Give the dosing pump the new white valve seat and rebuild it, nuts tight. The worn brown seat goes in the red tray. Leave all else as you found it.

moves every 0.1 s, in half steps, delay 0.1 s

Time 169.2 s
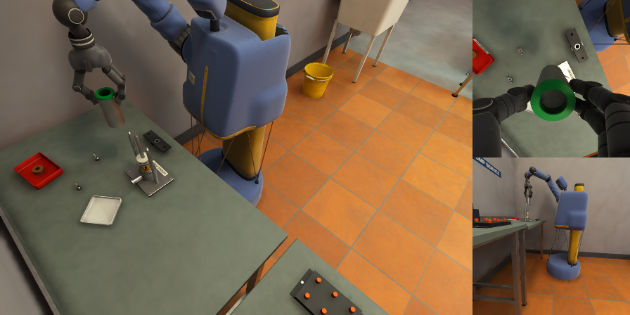C549 R407642428501600500597499523048t500465676i515536678m485537678e380548535

R585468435e558492436
R569482448e543498447
R549504466e518508461
R524536483e484520471
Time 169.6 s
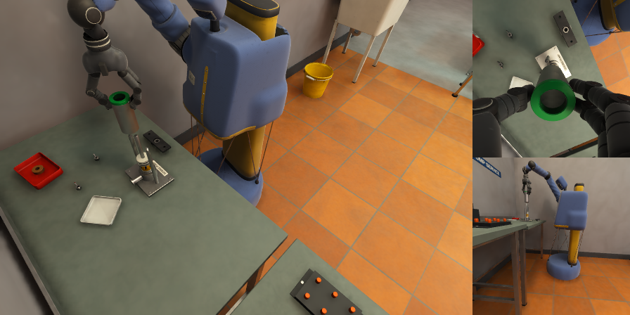C549 R422638416501600501597499523048t500465676i515536678m485537678e390547524

R509564494e460532474
R500580500e449538476
R502582501e450540477
R503576502e457538477
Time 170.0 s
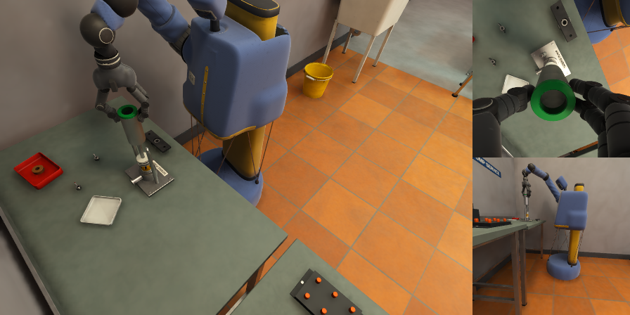C549 R424650414501600501597499523048t500465676i515536678m485537678e384552520

R505572503e463536476
R504556501e472528480
R503538500
R503516500
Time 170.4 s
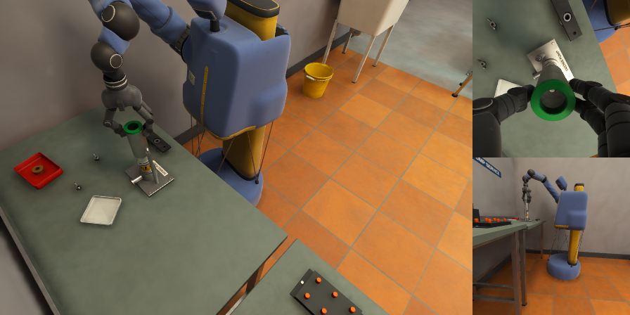C549 R424667414501600500597499523048t500465676i515536678m485537678e376560514

hold
hold
R503498502497500500500
R503504502
